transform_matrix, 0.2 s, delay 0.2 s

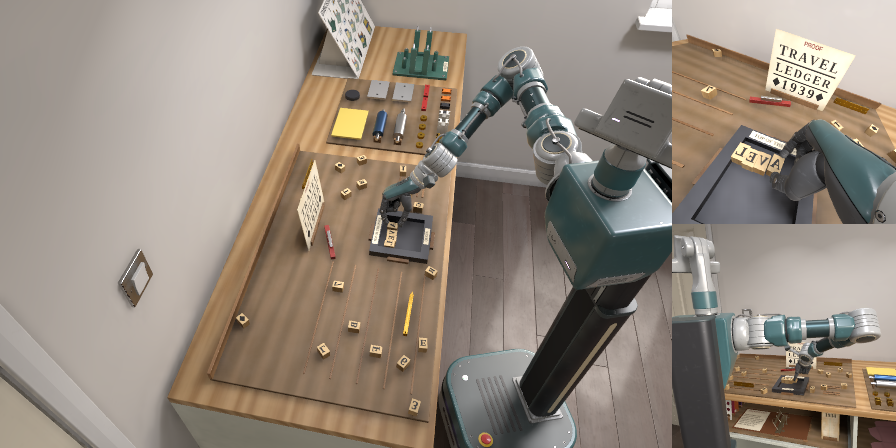R 386 -324 912, 13 35 -93, 93 -37 -1, 13, tips 16 27 124, 15 66 125, 6 44 66, -10 42 59, -22 41 54. Base. Camera 669 630 2030, -8 -65 -75, -99 15 -2
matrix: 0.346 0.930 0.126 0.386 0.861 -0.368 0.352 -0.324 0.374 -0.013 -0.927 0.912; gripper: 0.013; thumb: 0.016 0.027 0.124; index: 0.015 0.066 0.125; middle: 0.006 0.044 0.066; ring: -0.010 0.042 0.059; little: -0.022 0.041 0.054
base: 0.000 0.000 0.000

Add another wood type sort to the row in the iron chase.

matrix: 0.345 0.930 0.127 0.387 0.861 -0.367 0.352 -0.321 0.373 -0.012 -0.928 0.903; gripper: 0.000; thumb: 0.015 0.032 0.123; index: 0.016 0.061 0.124; little: -0.021 0.041 0.054
